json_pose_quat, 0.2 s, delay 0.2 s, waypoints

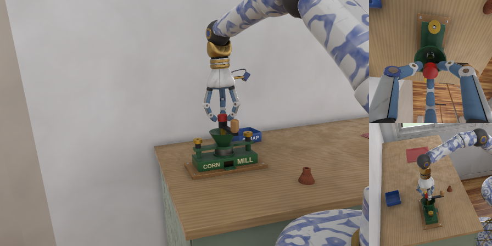R 621 91 173, 0 0 -100, -93 38 0, 37, tips 0 -27 146, 22 13 146, -23 13 146. Base. Camera -213 364 369, 96 -17 -23, -19 -98 -8
{"arm": {"position": [0.621, 0.091, 0.173], "rotation": [0.001, 0.557, -0.830, 0.001], "gripper": 0.037, "thumb": [0.000, -0.027, 0.146], "index": [0.022, 0.013, 0.146], "middle": [-0.023, 0.013, 0.146]}, "base": [0.000, 0.000, 0.000]}

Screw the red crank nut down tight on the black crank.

{"arm": {"position": [0.622, 0.092, 0.174], "rotation": [0.001, 0.557, -0.831, 0.001], "gripper": 0.032, "thumb": [0.000, -0.024, 0.146], "index": [0.020, 0.012, 0.146], "middle": [-0.020, 0.012, 0.146]}}
